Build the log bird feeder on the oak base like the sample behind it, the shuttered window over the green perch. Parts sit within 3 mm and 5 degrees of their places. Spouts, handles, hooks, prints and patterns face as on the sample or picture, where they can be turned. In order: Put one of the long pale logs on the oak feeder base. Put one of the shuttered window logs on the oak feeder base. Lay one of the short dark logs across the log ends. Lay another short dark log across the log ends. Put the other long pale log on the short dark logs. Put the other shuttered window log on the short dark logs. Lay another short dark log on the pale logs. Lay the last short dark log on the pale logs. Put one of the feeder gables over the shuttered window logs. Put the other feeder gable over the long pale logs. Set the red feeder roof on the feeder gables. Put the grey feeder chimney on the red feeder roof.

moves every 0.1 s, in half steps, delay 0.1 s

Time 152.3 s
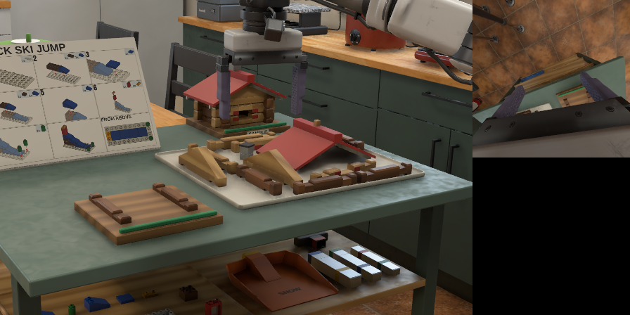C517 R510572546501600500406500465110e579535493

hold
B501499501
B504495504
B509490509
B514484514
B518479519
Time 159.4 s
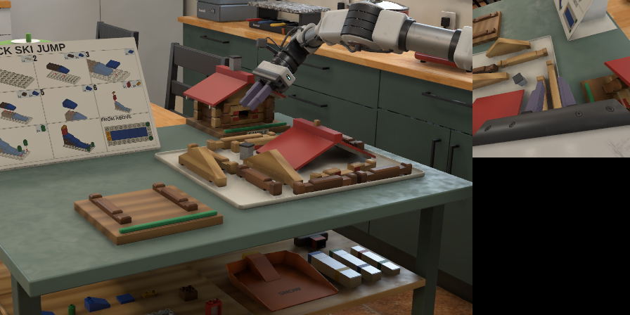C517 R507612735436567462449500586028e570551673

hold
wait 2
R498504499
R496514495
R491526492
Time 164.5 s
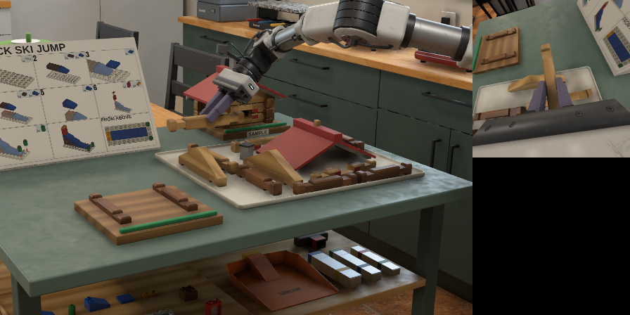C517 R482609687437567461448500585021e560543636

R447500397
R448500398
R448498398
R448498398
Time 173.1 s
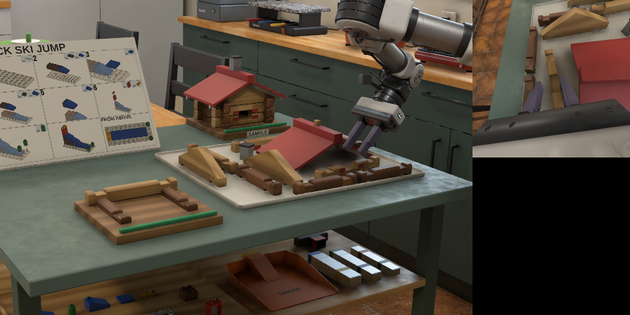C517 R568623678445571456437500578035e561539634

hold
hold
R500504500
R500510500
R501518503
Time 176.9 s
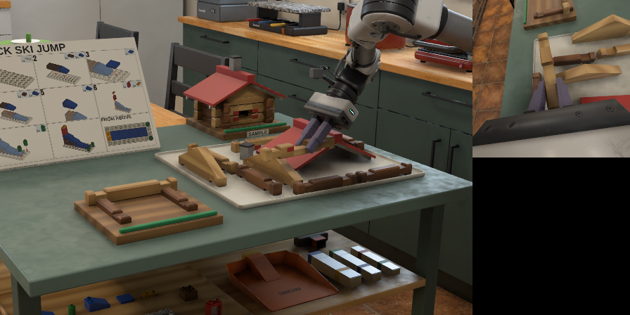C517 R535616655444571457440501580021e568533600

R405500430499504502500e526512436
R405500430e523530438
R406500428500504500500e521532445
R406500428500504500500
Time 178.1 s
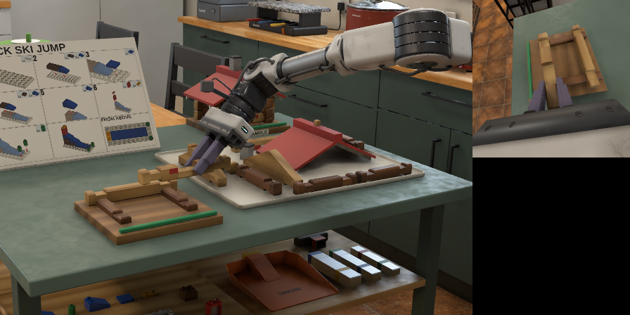C517 R478617611442572461446501584021e576545577

R447524464
R469526482
R486526496
R497524501500502500500
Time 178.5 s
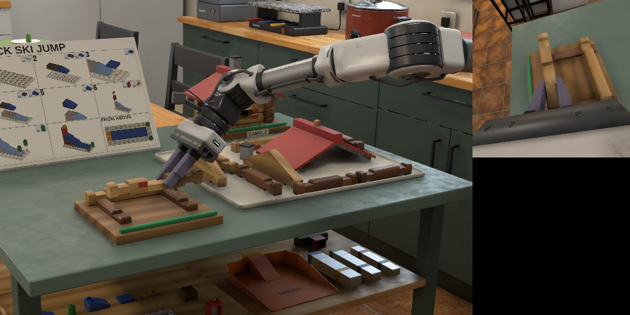C517 R466621602441571462447501585021e573550580

R500518500
R500510500
R499506502
hold
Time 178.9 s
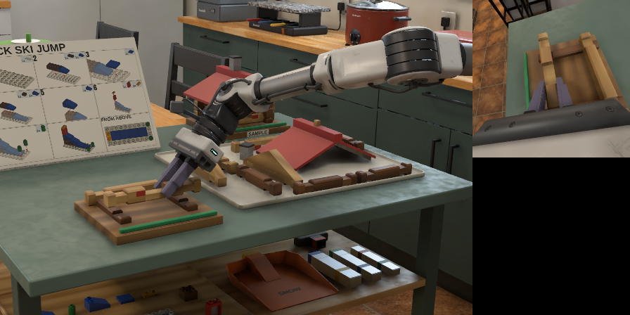C517 R466625602441571462448501585021e573553580

hold
hold
R502506501
R502514501502498501500
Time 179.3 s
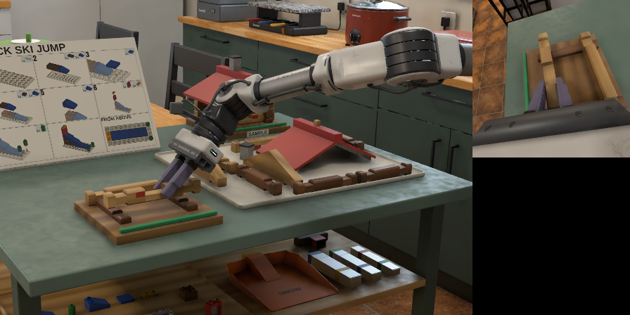C517 R466625602441571462448501585021e573553580

R502518501
R500516500
R500512500
R500512500
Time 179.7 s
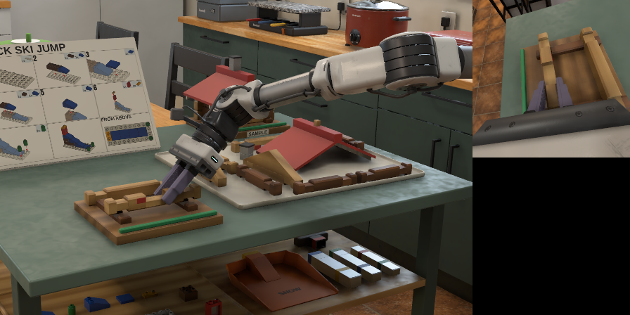C517 R466629603441571462447501585021e572555580

R500512500
R500512500
R500510500
R500508500
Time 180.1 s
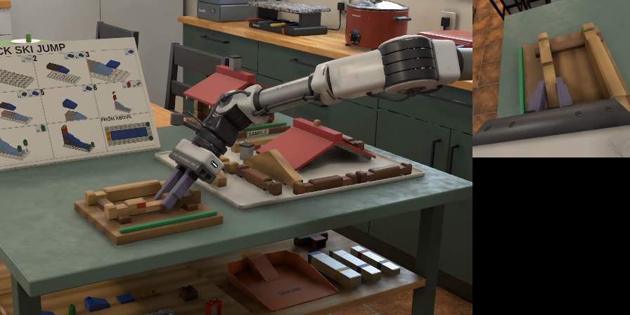C517 R466631602441571462447501585021e572556580

R500506500
R500504500
hold
R500502500501500498500
hold
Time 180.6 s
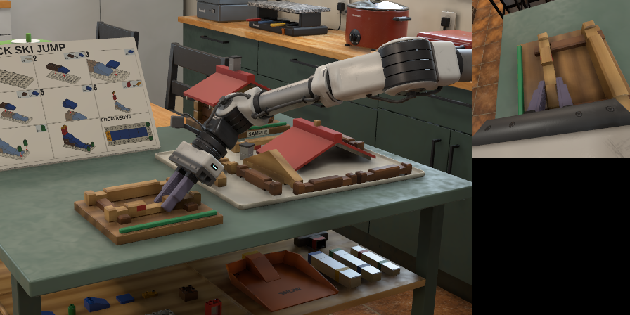C517 R466632602441571462447501585021e572557580

hold
R500502500501500498519
hold
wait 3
R500500500500500500500
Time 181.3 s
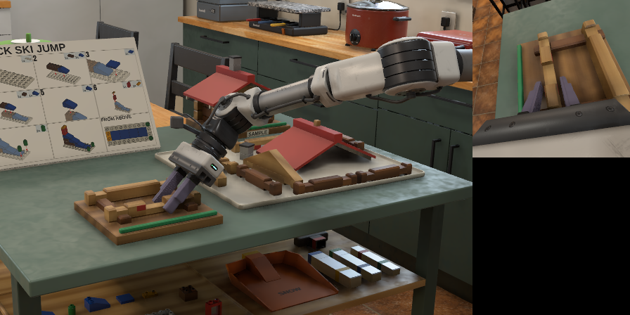C517 R466632602441572462447501585040e572557580

hold
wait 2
R500496500
R500490500
R500480500
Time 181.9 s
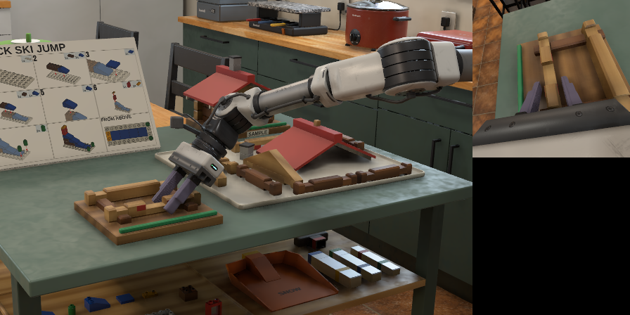C517 R466632602441572462447501585040e572557580

R500470500
R502460501
R505456503
R520464510
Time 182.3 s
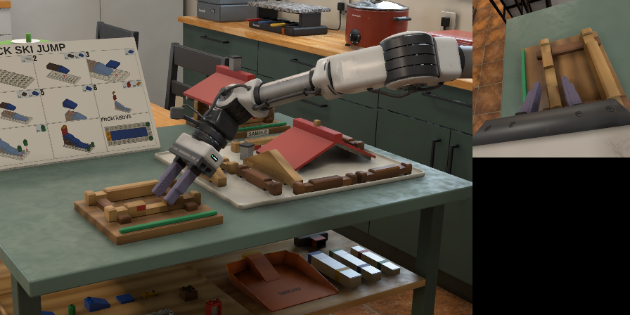C517 R466626603441572462447501585040e573554580

R539476520
R564488534501502498500
R581496544e523468479
R595502551
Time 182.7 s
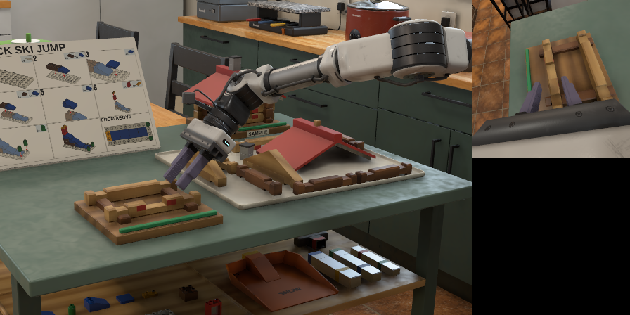C517 R473621607441572463447501585040e576549577

R600502554501500498500
R602502556502500497500
R602502556
R602502556500502496500
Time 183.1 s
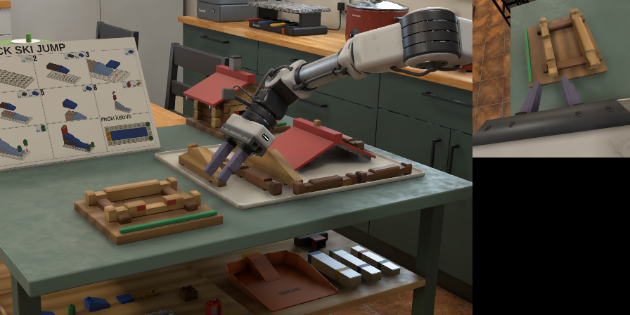C517 R493621617441572464448500585040e580544573

R604502557
R604502557e496484510
R604502557501500498500
R602504556502500497500
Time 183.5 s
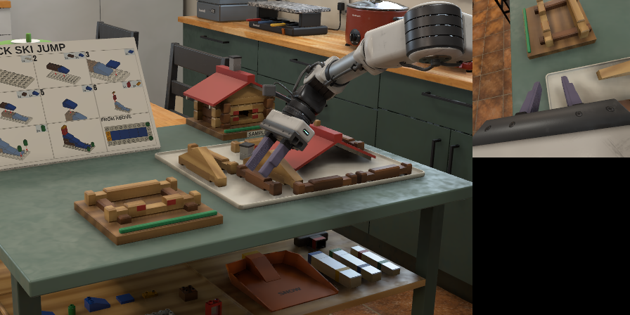C517 R514621629442573465449500586040e580541573

R602506556
R601510557502502497500
R598514555
R586518548
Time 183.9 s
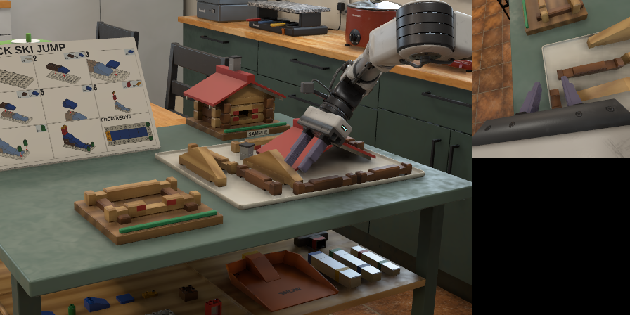C517 R535621640442575466450500586040e577541578

R567518536
R543516522501500498500
R521514511
R508510505
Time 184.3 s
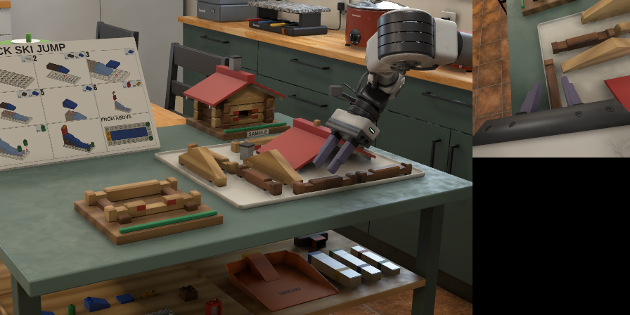C517 R549625648443575467450500587040e571546584

hold
R500502500
hold
hold
R500504500
